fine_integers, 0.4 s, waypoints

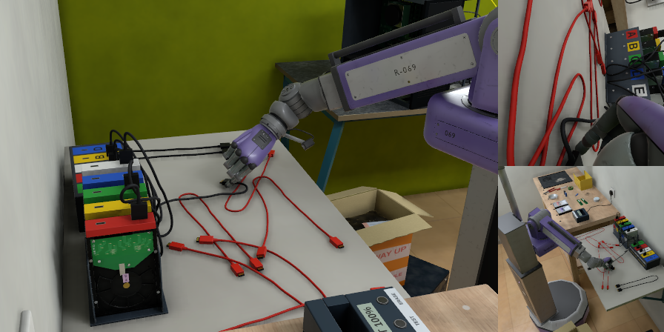R 331 -451 15, 39 -46 -80, 81 59 6, 11, tips 14 26 122, 15 69 123, 7 37 87, -9 31 79, -18 32 70. Base. Camera 971 518 604, -52 -74 -43, -82 57 2
33096,-45078,1518,11671,22371,-3216,1144,1428,2621,12218,1525,6861,12256,652,3670,8697,-876,3133,7869,-1801,3190,7001,0,0,0

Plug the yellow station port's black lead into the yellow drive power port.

33096,-45078,1318,11672,22377,-3214,511,1521,3258,12204,1525,6761,12256,600,3610,8657,-884,3146,7679,-1753,3266,6987,-2,-7,0
